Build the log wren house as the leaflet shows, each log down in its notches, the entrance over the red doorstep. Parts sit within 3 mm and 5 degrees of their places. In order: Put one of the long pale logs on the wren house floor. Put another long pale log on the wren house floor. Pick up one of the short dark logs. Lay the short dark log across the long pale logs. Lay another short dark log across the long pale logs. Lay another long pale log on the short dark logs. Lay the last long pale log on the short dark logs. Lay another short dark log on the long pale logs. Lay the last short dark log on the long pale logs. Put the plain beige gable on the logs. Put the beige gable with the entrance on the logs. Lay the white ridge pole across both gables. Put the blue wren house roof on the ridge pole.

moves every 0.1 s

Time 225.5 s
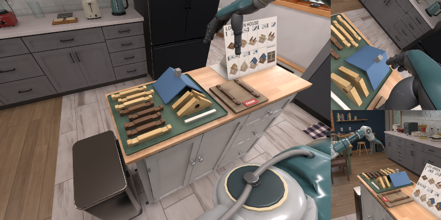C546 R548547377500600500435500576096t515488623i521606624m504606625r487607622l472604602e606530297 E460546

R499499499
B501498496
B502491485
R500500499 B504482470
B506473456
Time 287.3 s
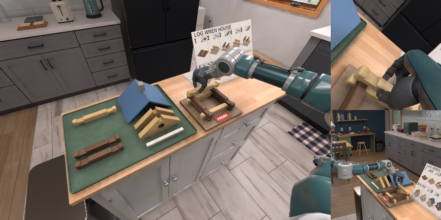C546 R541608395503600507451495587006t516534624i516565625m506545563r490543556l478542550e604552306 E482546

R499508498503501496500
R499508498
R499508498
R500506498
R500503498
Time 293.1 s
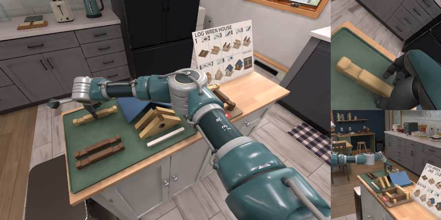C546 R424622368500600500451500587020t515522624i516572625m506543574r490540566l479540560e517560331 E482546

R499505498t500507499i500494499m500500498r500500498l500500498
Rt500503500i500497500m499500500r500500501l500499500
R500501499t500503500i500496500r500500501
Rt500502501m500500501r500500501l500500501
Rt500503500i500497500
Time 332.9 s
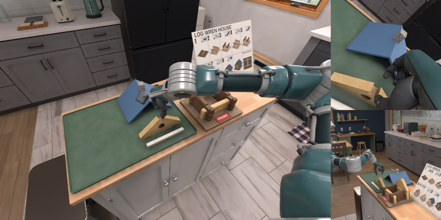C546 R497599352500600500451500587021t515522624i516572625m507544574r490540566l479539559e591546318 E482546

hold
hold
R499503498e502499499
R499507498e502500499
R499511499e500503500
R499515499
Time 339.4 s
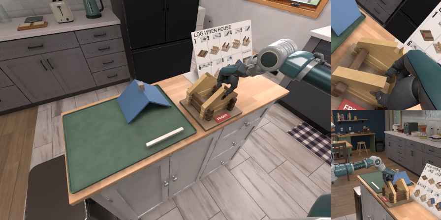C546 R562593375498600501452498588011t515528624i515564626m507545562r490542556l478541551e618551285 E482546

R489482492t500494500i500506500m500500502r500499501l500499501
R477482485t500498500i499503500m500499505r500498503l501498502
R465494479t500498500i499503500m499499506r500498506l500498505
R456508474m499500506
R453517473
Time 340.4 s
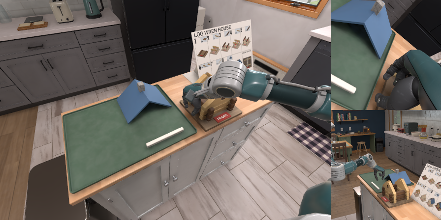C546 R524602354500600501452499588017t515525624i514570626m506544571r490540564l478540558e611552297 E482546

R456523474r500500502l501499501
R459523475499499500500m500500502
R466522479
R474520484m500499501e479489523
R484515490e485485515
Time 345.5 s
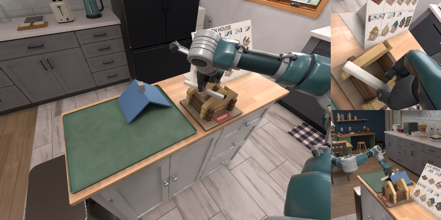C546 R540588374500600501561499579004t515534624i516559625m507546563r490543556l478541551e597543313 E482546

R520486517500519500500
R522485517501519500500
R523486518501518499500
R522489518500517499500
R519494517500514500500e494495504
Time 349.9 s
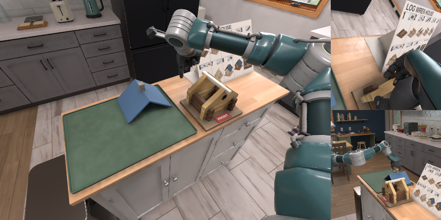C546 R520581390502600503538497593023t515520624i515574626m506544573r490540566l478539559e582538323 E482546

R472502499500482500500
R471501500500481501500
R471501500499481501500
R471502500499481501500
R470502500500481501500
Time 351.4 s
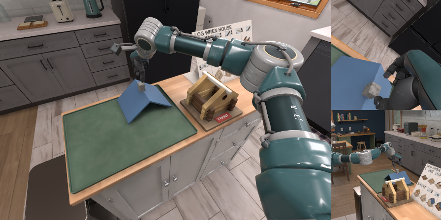C546 R475589391500600500452501588023t515520624i515574626m506543574r490540566l479539559e561543332 E482546

R500501499
hold
R499500498
hold
R499504498
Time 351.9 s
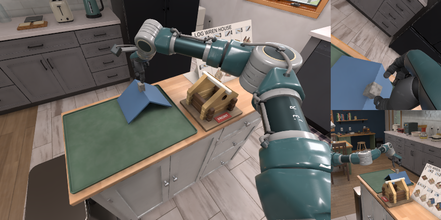C546 R475589391500600500452500588023t515520624i515574626m506543574r490540566l479539559e561544332 E482546

R499508498501499500500
R500514498
R500517498
R499515498
R499510499500500500500t500502500i500497500
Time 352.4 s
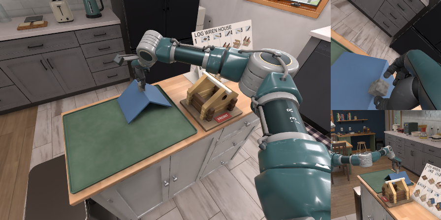C546 R475597391500600500451500587023t515520624i515574626m506543574r490540566l479539559e562547332 E482546

R499507498t500503500i500496499
R499505499t501507499i501491498m500500498r500501498l500500498
R499503499t500503500i500496500m500500501r500501500l500499500
Rt500503501i500497501m500500501l500500501
R500500498t499502501i499499501r500500501l500500501
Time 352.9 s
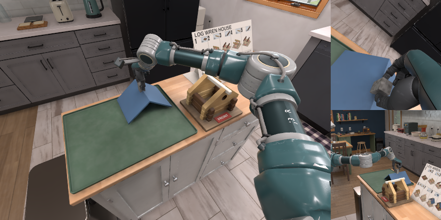C546 R475599391500600500451500587015t515525624i515568626m506543574r490541566l479539560e562549332 E482546

Rt500503500i500496500
Rt500505500i500494500
Rt500505500i500499500
Rt500502500
Rt500505498i501493498m500500499
Rt501510497i502487496m500500497r500500497l500500498
Rt501514496i502483495l501500497
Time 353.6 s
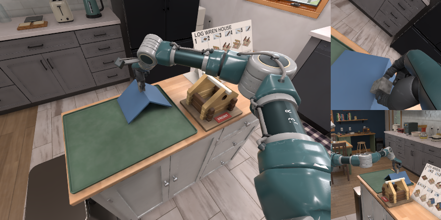C546 R475599391500600500451500587011t515529624i515566626m506544573r490541565l479539559e562549332 E482546

R499498498m500500497
R499493498m500500497r500500497l501501497
R499486498i502486496m500500497
R500474498m500500497r500500497l500500498e498487500
R501463497m500500497r500500497l500500498e499482499
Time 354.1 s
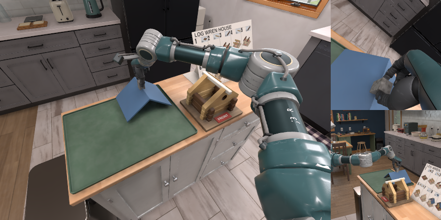C546 R475594391500600500451500587010t515529624i515564625m506544569r490541561l479540555e562546332 E482546

R508455494e507481496
R516453490m500500497r500501497l500501498e513481494
R525456486
R531461484m500500497l500501498
R537467483m500501498r499501498
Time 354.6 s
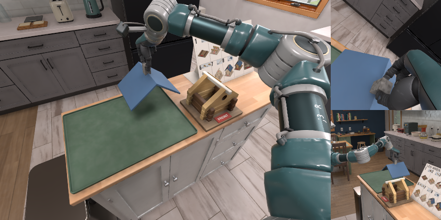C546 R485571386499600500451499587010t515529624i515564625m507544565r491541557l479541552e571537328 E482546

R541471483
R544476485
R545479487e533498480
R547481490e533499478
R548483493e531503478
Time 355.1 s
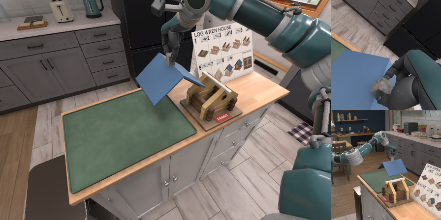C546 R509559380499600500451499587011t515529624i515564625m507545563r490542556l478541551e589535317 E482546

R549485496500500500500e528504478
R550487499
R550489503
R550493507501500500500
R549501510
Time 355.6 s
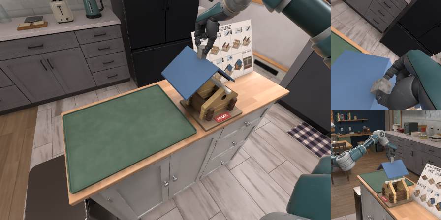C546 R536553381499600501451499587011t515529624i515564625m507545563r490542556l478541551e602538307 E482546

R547510512
R538522511
R527531509
R515534505
R505530501500500500500
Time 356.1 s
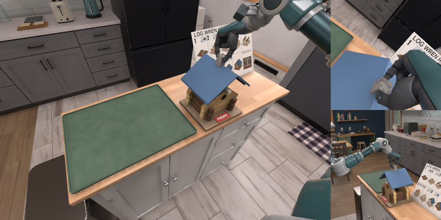C546 R555566387499600501451499587011t515529624i515564625m507545563r490542556l478541551e608545300 E482546

R500521498
R499512498
R499505498
hold
hold
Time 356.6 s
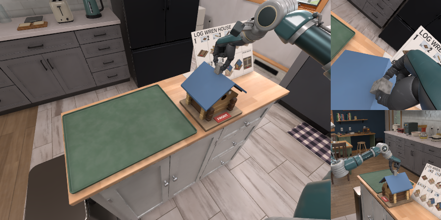C546 R555573387499600501451499587011t515529624i515564625m507545563r490542556l478541551e610547299 E482546

hold
R499500499
R499503499e501497498
R499506500499500499500
R499507500
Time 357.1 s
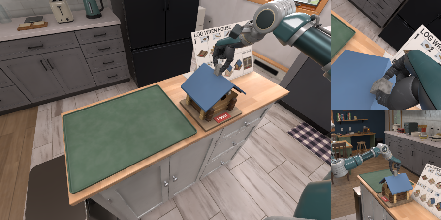C546 R555575387499600500451499587011t515529624i515564625m507545563r490542556l478541551e610546299 E482546

R499510499
R499509499
R499507498
R499505498
R500503498
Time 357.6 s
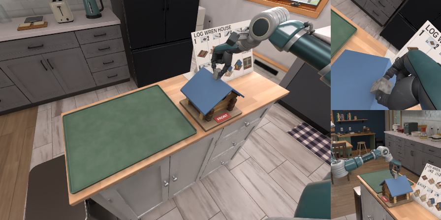C546 R555580387500600500451500587011t515529624i515564625m507545563r490542556l478541551e610547298 E482546

R500501499
R499500499
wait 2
R499501499t501511497i502490497m500500499r500501500l500501500
Rt500504499i500497499m500500499l500501500
Rt500499500i500501500m500500501r500499500l500499500
R499499498t500499500i500501500m500500501r500499500l500499500
R500494498t500498500i500502500
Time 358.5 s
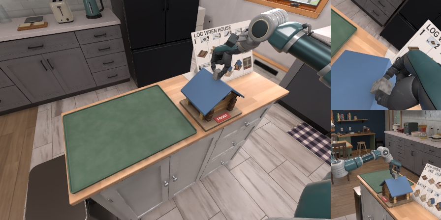C546 R555580388500600500451500587013t515527624i515566625m507545564r490542556l478541551e610548299 E482546

R500488497t500498500i500502500
R502478493t500494500i500505500m500500501r500500501l501500501
R505470487t500497500i500502500m500499504r500499502l501499502
R511466478t500493500i500507500m500500506r500499506l501499505
R514467471t500491500i500509500m500500506r500499504
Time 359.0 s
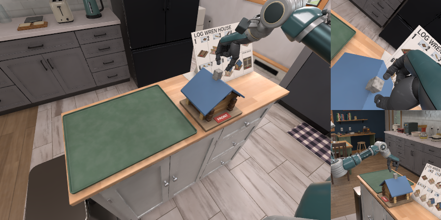C546 R557570384499600500451500587019t515523624i515570625m507544566r490541558l478540553e612546296 E482546

R514472472t500492500m500500506r500500503
R511478477r500500502l500500502
R507485484m500499503r500500502
R504491490r500500502l500500502
R501495495r500500502
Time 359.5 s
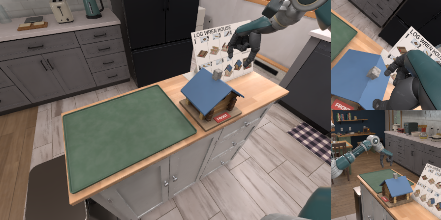C546 R563558373499600500451500587032t515514624i515579625m507544573r490540563l478540557e615546291 E482546

Rr500500502l500500502
Rr500500502
Rl501500501
Rr500500501
hold
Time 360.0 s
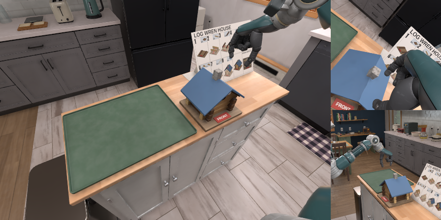C546 R564558373499600500451500587032t515514624i515579625m507543574r490540566l479540559e615546290 E482546

hold
hold
hold
hold
hold
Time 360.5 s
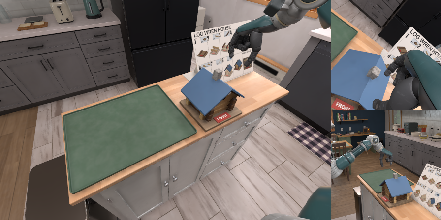C546 R564558373499600500451500587032t515514624i515579625m507543574r490540566l479540559e615546290 E482546

done
